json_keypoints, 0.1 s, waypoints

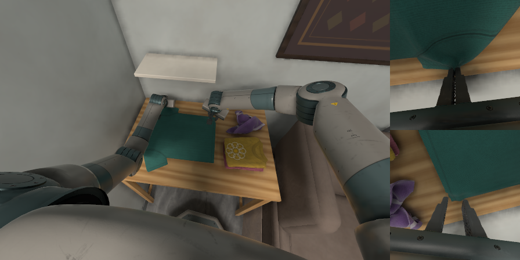R 717 57 81, 42 5 -91, 27 95 18, 32. L 808 372 23, 67 8 -74, -12 99 0, 3. Base. Head 14 54. Camera 127 20 762, 56 14 -81, 25 -97 0
{"right": {"points": [666.4, 50.6, 190.0, 710.0, 32.2, 76.6, 724.0, 81.9, 86.1]}, "left": {"points": [727.0, 362.1, 111.2, 806.1, 383.2, 22.7, 808.9, 360.3, 22.7]}, "base": [0.0, 0.0, 0.000], "head": [0.249, 0.948]}

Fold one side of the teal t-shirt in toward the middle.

{"right": {"points": [639.6, 20.4, 190.6, 682.2, 0.0, 77.2, 698.5, 49.0, 86.6]}, "left": {"points": [718.3, 330.1, 111.4, 798.3, 346.8, 22.9, 799.9, 325.1, 22.9]}, "base": [20.8, -1.5, 0.039], "head": [0.266, 0.950]}
